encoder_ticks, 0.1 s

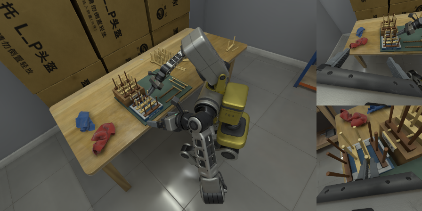R joints 96 38 -96 112 -108 40 28, 484 11 112, 43 63 -65, 83 -56 0, 7. L joints 113 117 -31 136 -53 91 0, 204 335 347, 85 -16 -49, -37 -86 -36, 110. Torso joints 240. Base. Camera -46 695 912, 38 -56 -74, -89 -43 -13
3135,2480,959,3320,823,2505,2362,7,3337,3378,1693,3600,1446,3079,2044,110,240,0,0,2048

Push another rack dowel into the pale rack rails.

3129,2473,953,3313,822,2506,2361,0,3335,3376,1693,3599,1444,3079,2044,110,239,0,0,2048
